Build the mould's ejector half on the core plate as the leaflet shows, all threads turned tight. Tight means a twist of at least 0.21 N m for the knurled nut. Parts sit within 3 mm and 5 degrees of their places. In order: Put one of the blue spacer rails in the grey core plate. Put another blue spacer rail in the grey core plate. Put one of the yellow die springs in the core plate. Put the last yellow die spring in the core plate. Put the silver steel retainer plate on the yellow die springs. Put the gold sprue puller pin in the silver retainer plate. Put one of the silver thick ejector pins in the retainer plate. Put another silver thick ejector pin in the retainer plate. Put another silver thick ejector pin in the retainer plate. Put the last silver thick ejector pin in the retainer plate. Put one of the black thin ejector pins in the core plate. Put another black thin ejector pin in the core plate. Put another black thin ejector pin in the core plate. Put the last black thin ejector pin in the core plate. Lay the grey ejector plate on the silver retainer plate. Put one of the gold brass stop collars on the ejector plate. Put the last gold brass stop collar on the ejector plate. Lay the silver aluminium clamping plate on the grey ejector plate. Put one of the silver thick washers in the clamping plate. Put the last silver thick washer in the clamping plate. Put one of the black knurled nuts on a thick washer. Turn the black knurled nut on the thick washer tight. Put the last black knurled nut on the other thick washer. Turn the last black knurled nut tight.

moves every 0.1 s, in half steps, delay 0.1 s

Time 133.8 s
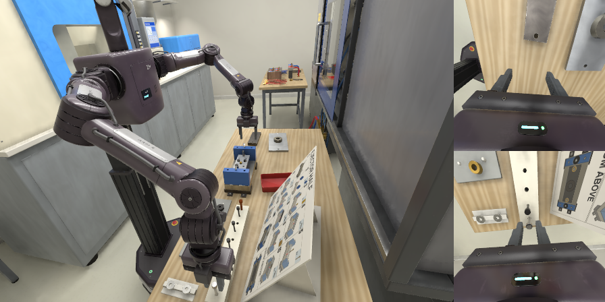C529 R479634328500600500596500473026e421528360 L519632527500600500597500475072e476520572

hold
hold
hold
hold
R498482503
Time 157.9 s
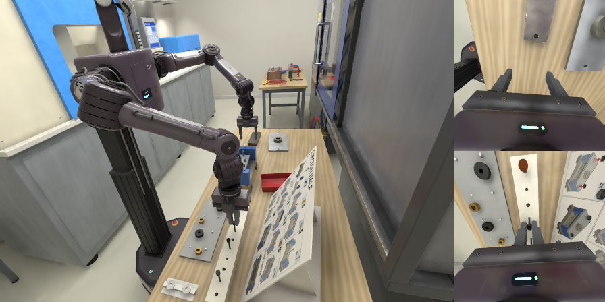C529 R493634377500600500596500473010e431524366 L519632527500600500597500475072e476521572

R498464503
R498438503
R499420507
R503420525
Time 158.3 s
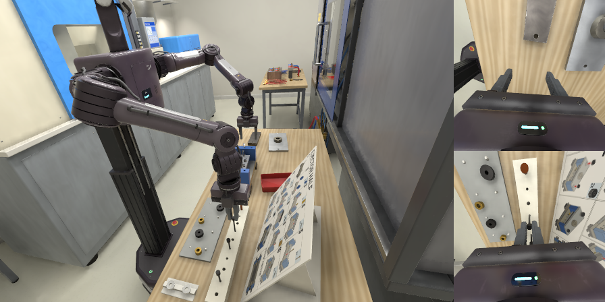C529 R493626377500600500596500473010e429520364 L519632527500600500597500475072e476521572

R505434548
R511452573e530476524
R515468591
R516476599499500502500
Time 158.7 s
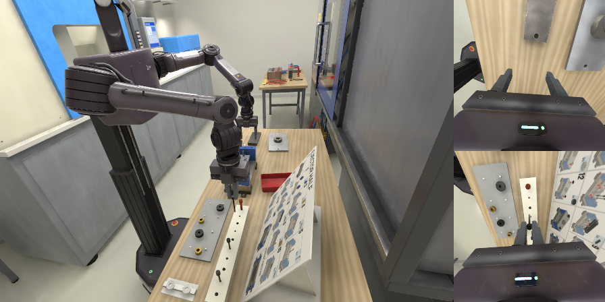C529 R495612387500600500596500473010e429514366 L519632527500600500597500475072e476521572

R516478602497498500500
R517478601
R517478601e553490555
R514480601e553478565
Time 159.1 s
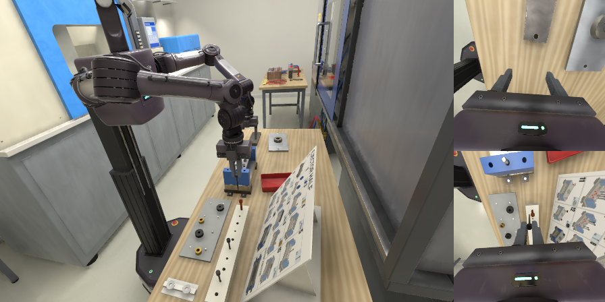C529 R499607409500600498596500473010e440512374 L519632527500600500597500475072e476521572

R516480599e552478572
R517484601500498500500e550488575
R517490601500498500500e549500580
R516498602e545504584
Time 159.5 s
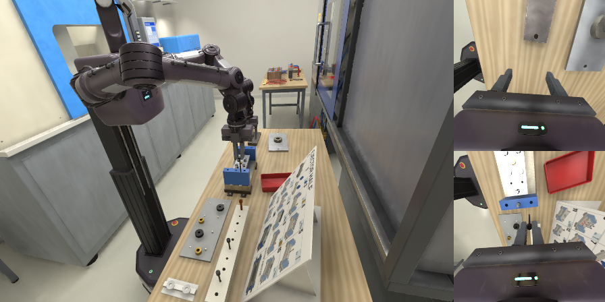C529 R503603432499600498597500474010e450508388 L519632527500600500597500475072e476521572

R516502602500500500500e541498594
R516504599e535502597
R515506596498498499500e528510596
R513510590e523522593
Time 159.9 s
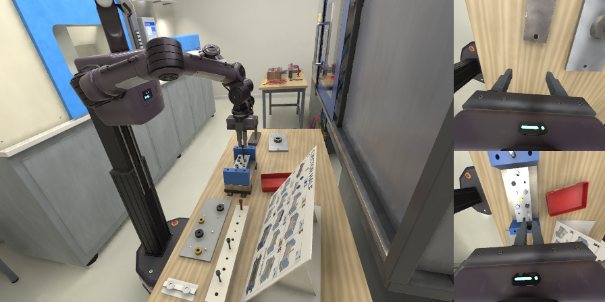C529 R508604455499600497597501474010e459507408 L519632527500600500597500475072e476521572

R512514576e517524582
R505522548
R501528521
R501522506
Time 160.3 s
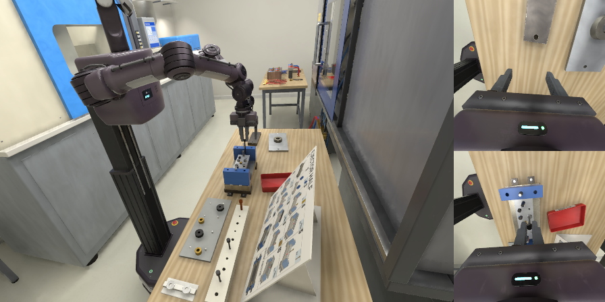C529 R511607472499600496597500475010e462512424 L519632528500600500597500475072e476521572

R498514499500500500500
R496506499
hold
hold
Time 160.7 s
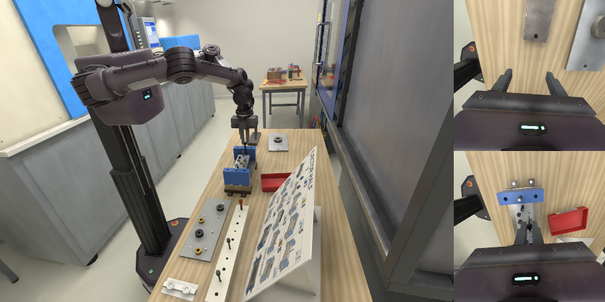C529 R511611473499600496597500475010e463514426 L519632527500600500597500475072e476521572

hold
hold
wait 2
R497500495
hold
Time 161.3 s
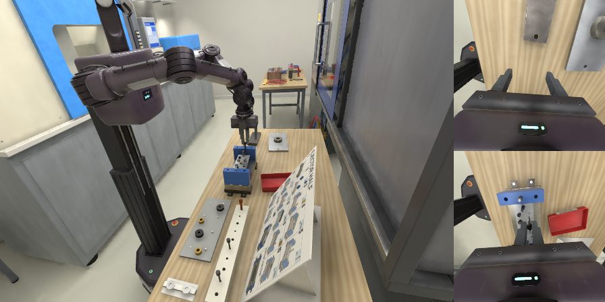C529 R511611473499600496597500475010e463514426 L519632527500600500597500475072e476521572

hold
R495498496
hold
hold
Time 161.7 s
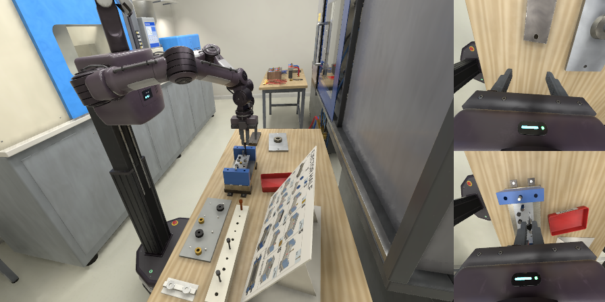C529 R511611472499600496597500475010e463514425 L519632527500600500597500475072e476521572

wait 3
R496506499
R496514499
R496514499
R497510498
